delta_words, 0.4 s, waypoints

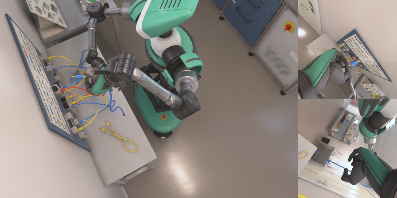R -202 1106 473, 9 29 -95, 100 0 10, 15, tips 18 26 106, 17 68 108, 7 43 74, -10 40 66, -21 39 60. L -240 729 374, -66 41 63, 20 -71 68, 0, tips 17 -41 105, 19 -53 107, 6 -45 63, -10 -43 55, -23 -42 51. Base. Camera 2209, -2 93 36, 100 2 0

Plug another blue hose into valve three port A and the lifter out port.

R right 0 open 1t500500500i500499500m500501499r500500500l500500500 L up 3 tipleft 1 open 1t504482489i504516489m500500499r500500500l500500500 B500500500
